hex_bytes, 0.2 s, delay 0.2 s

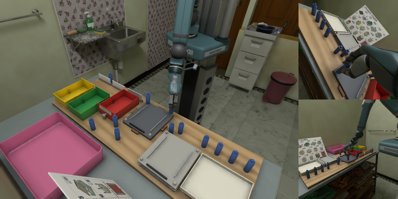R 121 534 641, 0 100 0, -26 0 -97, 12, tips 15 32 124, 23 58 125, 7 61 125. Base. Camera 1486, 1 63 78, 100 -2 0

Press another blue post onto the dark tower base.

7FC7FB87781B7FD802FFF7F38018018008008008007EC7F2800800800
